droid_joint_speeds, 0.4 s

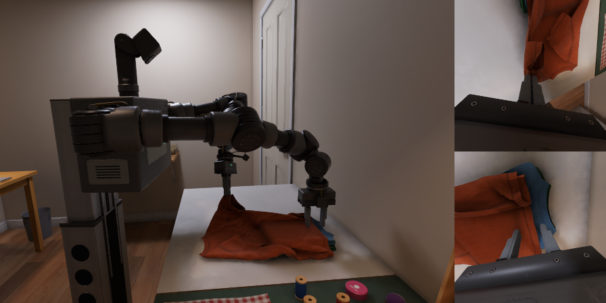R joints 92 -15 -140 32 -56 43 -125, 669 -39 66, 1 4 -100, 99 10 1, 40. L joints 102 27 -111 138 -54 -12 -9, 366 100 130, 4 -34 -94, -41 -86 29, 2. Torso joints 727. Base. Camera 403 -848 468, -3 98 -18, 100 3 -2

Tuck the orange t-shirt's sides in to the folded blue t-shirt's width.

[-0.11, -0.11, -0.25, -0.27, 0.06, 0.29, 0.00, 0.63, 0.02, 0.00, 0.01, 0.00, 0.00, 0.02, 0.01, 1.00, -0.007, 0.000, 0.000, 0.000]
